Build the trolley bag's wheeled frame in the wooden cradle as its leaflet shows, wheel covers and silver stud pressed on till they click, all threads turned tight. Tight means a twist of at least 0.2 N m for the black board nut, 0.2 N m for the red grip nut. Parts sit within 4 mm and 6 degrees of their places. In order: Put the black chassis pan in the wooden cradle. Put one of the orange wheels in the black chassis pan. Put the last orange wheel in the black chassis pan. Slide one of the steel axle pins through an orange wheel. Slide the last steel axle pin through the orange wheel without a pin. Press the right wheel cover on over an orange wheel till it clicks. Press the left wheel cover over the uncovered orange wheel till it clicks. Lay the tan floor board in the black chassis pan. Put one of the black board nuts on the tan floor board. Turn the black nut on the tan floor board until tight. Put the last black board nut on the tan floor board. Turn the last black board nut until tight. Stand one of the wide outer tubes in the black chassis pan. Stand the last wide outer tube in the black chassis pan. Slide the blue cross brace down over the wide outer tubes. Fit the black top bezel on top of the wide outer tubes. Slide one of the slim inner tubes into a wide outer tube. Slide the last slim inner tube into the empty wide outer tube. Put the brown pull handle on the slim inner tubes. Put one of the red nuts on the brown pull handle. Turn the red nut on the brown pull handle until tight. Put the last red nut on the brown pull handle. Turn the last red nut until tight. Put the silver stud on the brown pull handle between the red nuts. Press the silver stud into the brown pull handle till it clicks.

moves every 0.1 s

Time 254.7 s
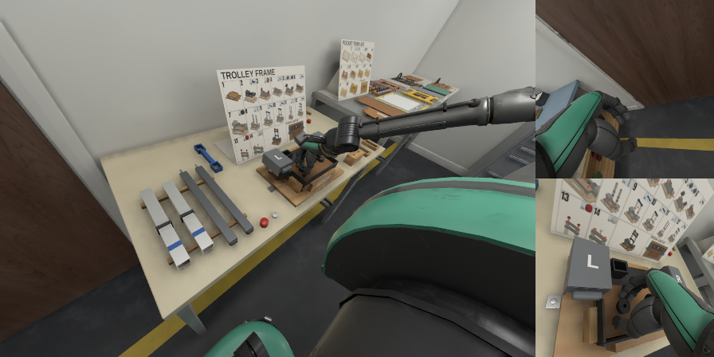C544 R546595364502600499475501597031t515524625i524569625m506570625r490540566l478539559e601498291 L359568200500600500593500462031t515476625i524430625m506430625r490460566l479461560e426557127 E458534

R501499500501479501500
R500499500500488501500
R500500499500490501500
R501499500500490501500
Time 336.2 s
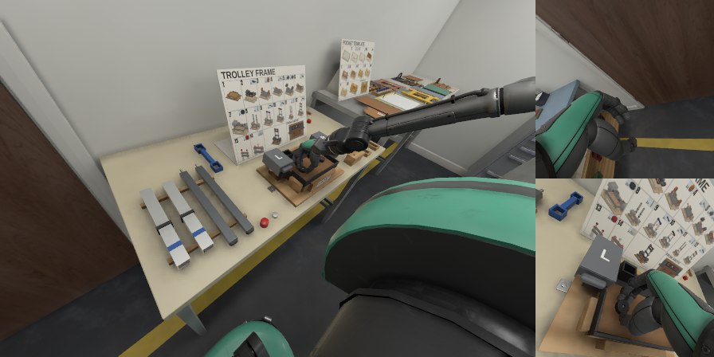C544 R547595364501600501454500589015t507534623i524562625m506564625r490543556l478541551e598493290 L359568200500600500593500462031t515476625i524430625m506430625r490460566l479461560e426557127 E458534

R501499500500512500500t516524491
Rt517524491
Rt516523491m500489495
Rt516521492m500490496
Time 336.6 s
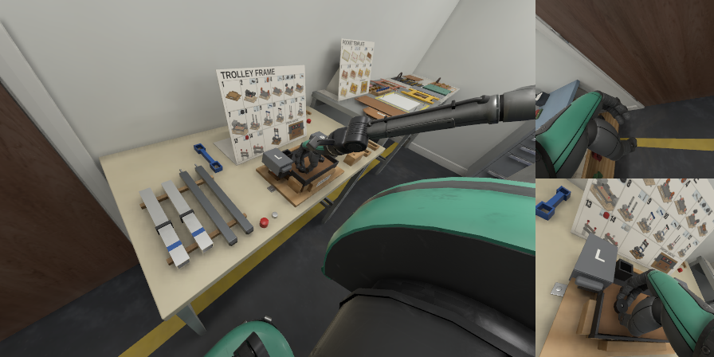C544 R547595364501600501461500592013t509534623i526563625m506562624r490543556l478541551e601496289 L359568200500600500593500462031t515476625i524430625m506430625r490460566l479461560e426557127 E458534

Rt516520492
Rt511514496i497492498m500494498
Rt502503499i499498499m500498499
Rt500499500i500501500m500501500
Rt500499500i500501500m500501500
Rt501498500i500502500m500501500
R500499500500501500500t501498500i500502500m500502500
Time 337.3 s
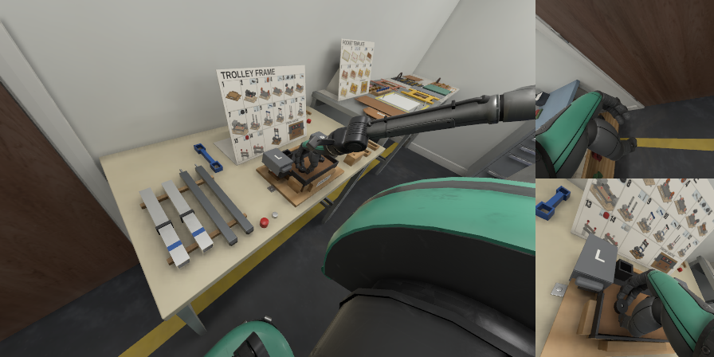C544 R547595364501600501461500592018t508532623i526566625m506564625r490543556l478541551e601496289 L359568200500600500593500462031t515476625i524430625m506430625r490460566l479461560e426557127 E458534

Rt503493501i500506500m500506500r500499502l500499502
Rt505493501i499505500m500507500r500497503l500499504
R500500500t505494501i498502500m501504500r500498506l500499503
Rm501500500r500499504l501499505
